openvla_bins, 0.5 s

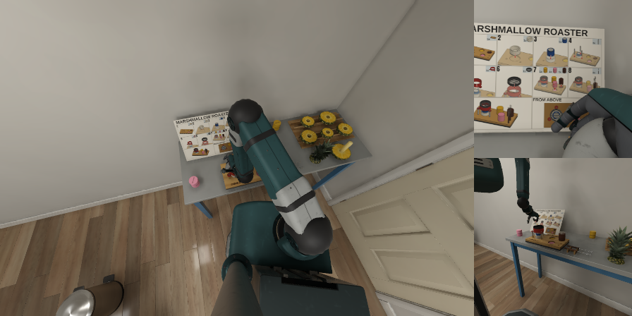R -80 40 940, -60 30 74, 15 -87 48, 47, tips 15 4 125, 16 89 126, 6 44 74. Base. Camera 1871, 0 -49 -87

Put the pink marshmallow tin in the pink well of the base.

50 168 146 128 109 92 125 128 128 128 128 128 128 128 128 128 128 128 128
